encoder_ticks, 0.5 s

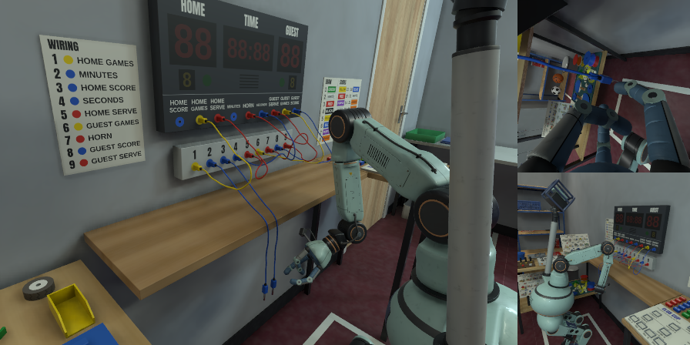R joints 25 53 131 102 67 -15, 339 46 661, 43 75 -50, -25 -44 -86, 38, tips 0 28 102, 23 13 147, -23 13 147. Torso joints 154. Base. Camera -92 719 1262, 62 -72 -32, -74 -67 5
2332,2656,3534,3203,2805,1874,38,0,28,102,23,13,147,-23,13,147,154,0,0,2048

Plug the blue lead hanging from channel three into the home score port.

2323,2667,3527,3216,2805,1870,38,0,28,102,23,13,147,-23,13,147,154,0,0,2048
